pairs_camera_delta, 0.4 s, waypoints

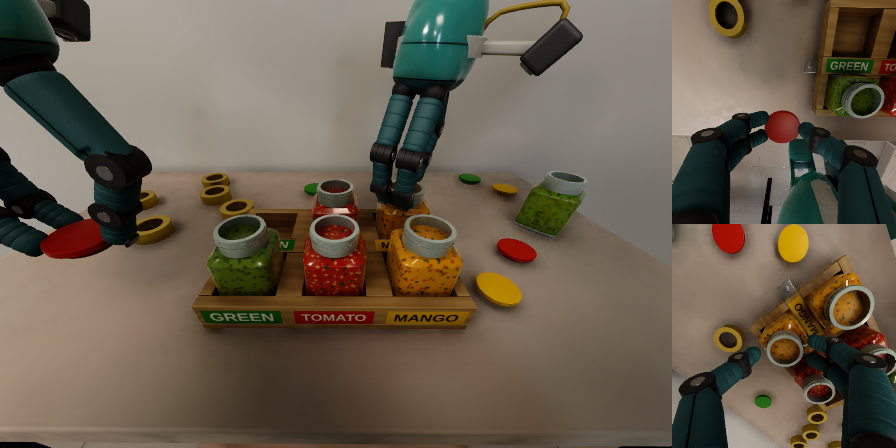R 79 -47 248, -2 80 60, -56 49 -67, 50, tips 0 -34 145, 12 33 146, -12 33 146. L -173 0 152, -1 82 57, 100 3 -2, 32, tips 0 24 145, 12 -24 146, -12 -25 146. Base. Head 0 35. Camera 194, 0 -82 -57

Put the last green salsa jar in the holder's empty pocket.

R: position x=+34 y=-32 z=-13 rotation rx=-0.4 ry=-3.0 rz=-2.7 grip=+12 thumb thumb_x=+0 thumb_y=-6 thumb_z=+0 index index_x=+0 index_y=+6 index_z=+0 middle middle_x=+0 middle_y=+6 middle_z=+0 | L: position x=+80 y=-31 z=+31 rotation rx=-0.1 ry=+7.7 rz=+5.5 grip=-15 thumb thumb_x=+0 thumb_y=-8 thumb_z=-2 index index_x=+0 index_y=+6 index_z=-1 middle middle_x=+0 middle_y=+7 middle_z=-2
